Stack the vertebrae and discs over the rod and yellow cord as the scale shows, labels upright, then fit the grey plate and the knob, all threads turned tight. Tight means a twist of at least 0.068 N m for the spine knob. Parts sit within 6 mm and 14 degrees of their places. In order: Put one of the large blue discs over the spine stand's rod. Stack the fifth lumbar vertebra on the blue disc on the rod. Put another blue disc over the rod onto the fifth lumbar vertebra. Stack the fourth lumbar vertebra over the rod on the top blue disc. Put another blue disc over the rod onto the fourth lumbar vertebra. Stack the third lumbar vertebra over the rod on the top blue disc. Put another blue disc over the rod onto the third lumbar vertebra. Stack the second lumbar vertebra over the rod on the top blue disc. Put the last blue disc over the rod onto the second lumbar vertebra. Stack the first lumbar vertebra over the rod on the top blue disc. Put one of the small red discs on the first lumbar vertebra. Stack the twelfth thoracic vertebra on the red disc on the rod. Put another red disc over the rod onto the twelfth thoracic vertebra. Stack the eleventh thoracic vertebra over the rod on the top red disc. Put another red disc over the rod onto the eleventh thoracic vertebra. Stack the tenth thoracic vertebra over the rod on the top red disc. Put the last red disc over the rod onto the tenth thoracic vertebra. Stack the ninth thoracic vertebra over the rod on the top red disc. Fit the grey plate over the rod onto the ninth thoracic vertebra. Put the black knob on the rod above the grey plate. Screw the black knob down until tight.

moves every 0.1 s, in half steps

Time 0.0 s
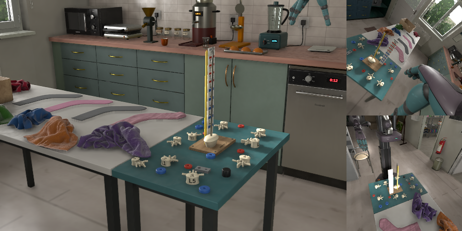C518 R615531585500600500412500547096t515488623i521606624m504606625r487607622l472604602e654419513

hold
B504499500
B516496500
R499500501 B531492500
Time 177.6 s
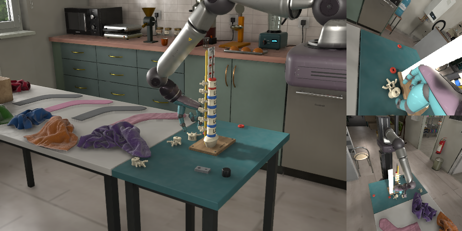C518 R516627593510599493596493528024t515520625i515574625m506544575r490540566l479539560e537510563

hold
hold
hold
R504510501
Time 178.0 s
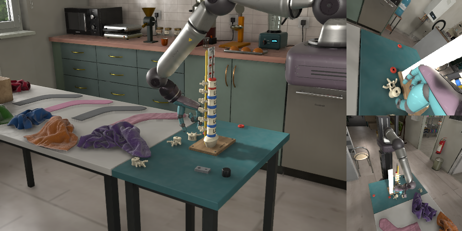C518 R515627593509599493596493527024t515520625i515574625m506544575r490540566l479539560e537510564

R507522504
R509534506
R507536504t500506500i500495500
R504532501
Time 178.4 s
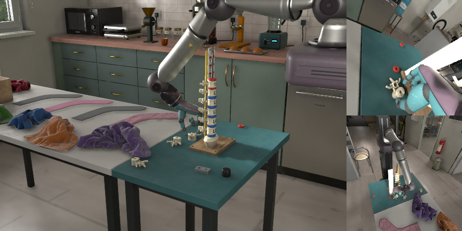C518 R516632594509599493596493528020t515522625i515572625m506544575r490540566l479539560e538514564

R503524500i500495500
R501514499t500505500i500495500
Rt500504500i500495500
Rt500501500i500499500
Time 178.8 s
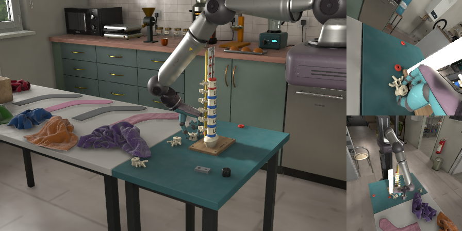C518 R516634594509599493596493528014t515527625i515568626m507544575r490540566l479539560e538518564

Rt501506498i501493498m500500499r500500499l500500499
Rt501512497i502488497m500500497r500500497l500500498
Rt501516495i502484495l501500497
Rt501515496i502485496m500500497r500500497
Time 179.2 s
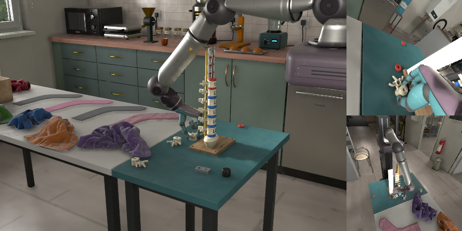C518 R516635594509599493596493528013t515528624i515567625m507544572r490540564l479539558e538518564

Rt501515496i502485496m500500497r500500497l501501497
Rm500500497r500500497
Rt501515496i502485496m500500497r500500497l500500498
Rm500500497r500500497l500500498
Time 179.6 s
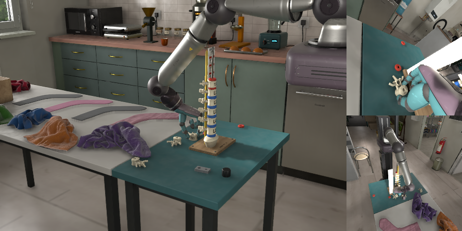C518 R516635594509599493596493528013t515528624i515567625m507544568r490540560l479539555e538518564

hold
R503498500m500500497r500501497l500501498
R503494500
R500488500m500500497l500501498
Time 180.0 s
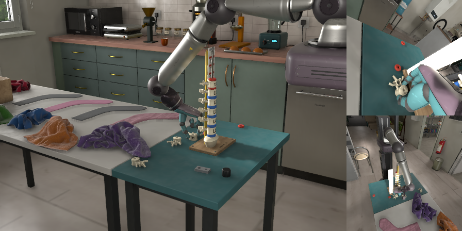C518 R516634594509599493596493528013t515528624i515567625m507544565r491541558l479540552e538517564

R497480500499496501500
R486466500499488504500m500501498r499501499l500501499
R469448500496474507500
R448438494494462509500e488440483
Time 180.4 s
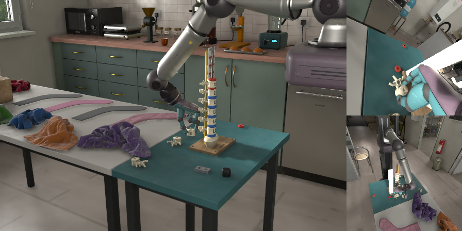C518 R513628594508599492593496536013t515528624i515567625m507545563r490541556l478541551e537512564

R429440484494452509500r500502499l500501500e478448471
R419452469496448504500e470466457
R413468452499448499500e464486443
R420484436501448496500e461496434
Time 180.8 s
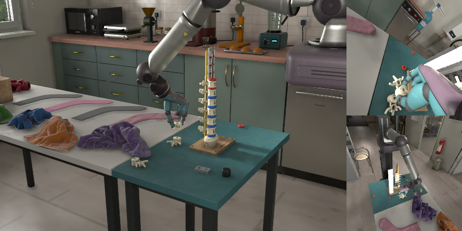C518 R500621589508599492579498561013t515528624i515567625m507545563r490543556l478542551e534505558

R432498420506448494500e456504427
R455510412510448493500e459500421
R476520404510446493500e463494420
R500526405510444496500
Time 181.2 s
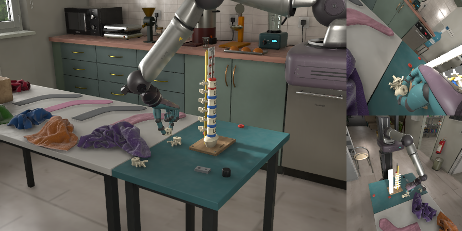C518 R492623575514599500557492581013t515528624i515567625m507545563r490543556l478542551e527505546

R525530408507442498500
R550532414503440500500
R568532421497438503500
R577532435493440504500
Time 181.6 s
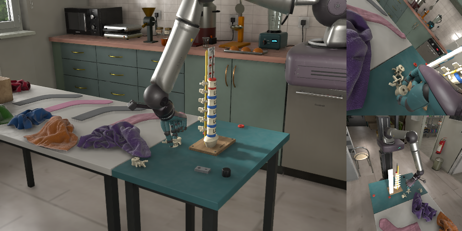C518 R498628563513599506531490595013t515528624i515567625m507545563r490543556l478542551e523499534

R578532448490446504500
R566530464490458502500e492488456
R545524480492474500500
R525516491494486500500
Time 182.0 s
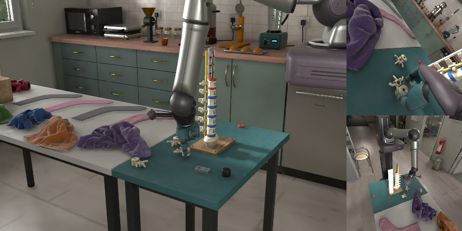C518 R509634555510599504504496600013t515528624i515567625m507545563r490543556l478542551e522496527

R511508497
hold
R503500500
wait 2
Rt500508498i501492498
Rt501500500i500499500
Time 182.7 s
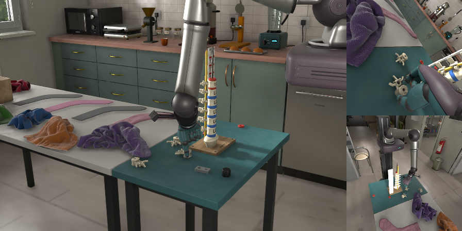C518 R510634555510599503502497600013t515528624i515567625m507545563r490543556l478542551e522497526

R501498501t500498500i500502500
Rt500496500i500504500
Rt499493500i500507500m500499503r500499502l500499501
Ri500507500m500499507r500497503l501498505
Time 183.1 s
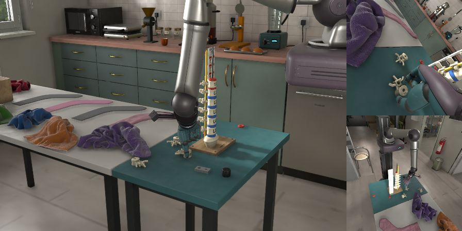C518 R510634555510599503503497600019t515523624i515571625m507545563r490543556l478542551e522497527

Rt500496500i500503500m500498507r500499505l500499503
R503498500m500499507r500499503l501498505
Rm499500505r500501505l500499504
Rr500499505
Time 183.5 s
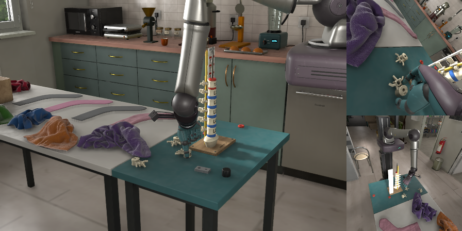C518 R510634555510599503503497600024t515520624i515574625m507543572r490541561l478539557e522497527

R503490500500502503500r500499505
R504480501502508510500l501500501
R506474500502516521500m500500501l501500501
R507478498503530537500
